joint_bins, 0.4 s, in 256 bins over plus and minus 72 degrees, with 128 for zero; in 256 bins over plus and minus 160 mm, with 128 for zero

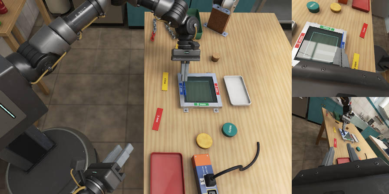R joints 108 5 -115 91 11 17 -123, 495 212 166, -13 95 -30, 65 31 69, 40. L joints -10 108 -13 79 -31 56 -123, 464 621 59, 43 -56 -71, -79 -61 0, 1. Torso joints 534. Camera 662 93 767, -32 42 -85, 79 62 1

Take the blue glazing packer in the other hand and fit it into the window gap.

128 128 128 128 128 128 128 94 130 126 126 128 128 127 127 1 128
